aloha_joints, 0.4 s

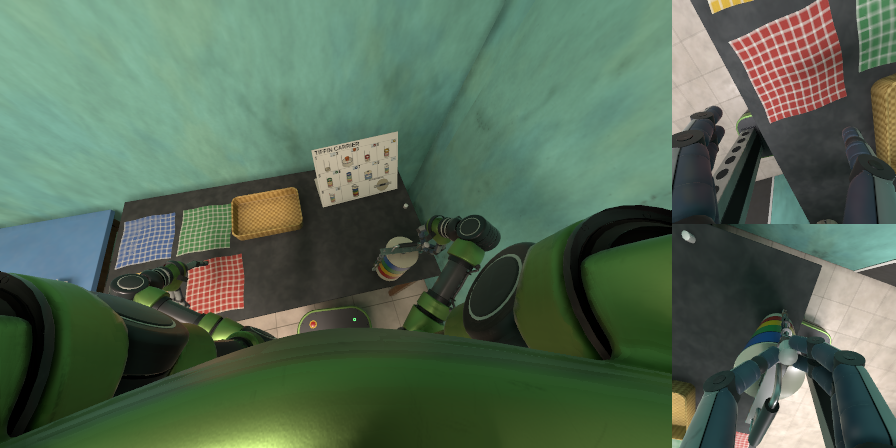R joints 40 -18 130 36 -94 121, 336 -348 290, -1 0 -100, -88 -47 1, 9, tips 0 -12 144, 12 14 146, -12 14 146. L joints 61 -10 114 40 -95 105, 298 471 229, 0 0 -100, 94 -35 0, 126, tips 0 75 145, 12 -74 147, -12 -74 147. Torso joints 843. Base. Camera 93 -6 1027, 43 -5 -90, -11 -99 0
[1.070, -0.176, 1.983, 0.694, -1.658, 1.835, 1.00, 0.000, 0.075, 0.145, 0.012, -0.074, 0.147, -0.012, -0.074, 0.147, 0.692, -0.308, 2.277, 0.634, -1.649, 2.120, 0.07, 0.000, -0.012, 0.144, 0.012, 0.014, 0.146, -0.012, 0.014, 0.146, 0.843, 0.000, 0.000, 0.000]

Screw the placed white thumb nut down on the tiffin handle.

[1.069, -0.175, 1.982, 0.694, -1.657, 1.836, 1.00, 0.000, 0.075, 0.145, 0.012, -0.074, 0.147, -0.012, -0.074, 0.147, 0.670, -0.338, 2.298, 0.563, -1.544, 2.261, 0.00, 0.000, -0.002, 0.140, 0.012, 0.008, 0.143, -0.012, 0.005, 0.142, 0.843, 0.000, 0.000, 0.000]
